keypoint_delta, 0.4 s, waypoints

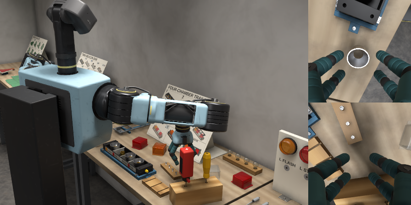R 110 700 1299, 0 100 0, 99 0 12, 30, tips 18 -23 131, 19 23 131, -19 23 131, -19 -24 131. L -293 719 1642, 1 100 0, -57 0 -82, 50, tips 19 33 131, 19 -33 131, -19 -33 131, -19 33 131. Base. Camera 1666, 0 33 94, 100 1 0

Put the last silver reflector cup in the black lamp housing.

R500500500496500499505500500t500500500i500500500m500500500r500500500 L495529507497501498501501506t500500500i500499500m500500500r500500500
